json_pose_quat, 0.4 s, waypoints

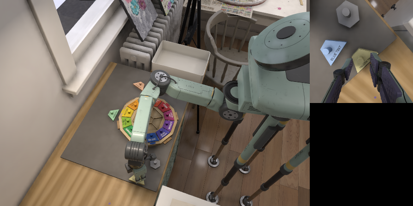R 611 348 65, 0 0 -100, -56 83 0, 38. Base. Camera 492 725 1172, 8 -57 -82, -99 -16 2
{"arm": {"position": [0.611, 0.348, 0.065], "rotation": [0.001, 0.290, -0.957, 0.002], "gripper": 0.038}, "base": [0.000, 0.000, 0.000]}

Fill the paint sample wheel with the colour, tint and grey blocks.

{"arm": {"position": [0.611, 0.347, 0.051], "rotation": [0.000, 0.291, -0.957, 0.001], "gripper": 0.000}}
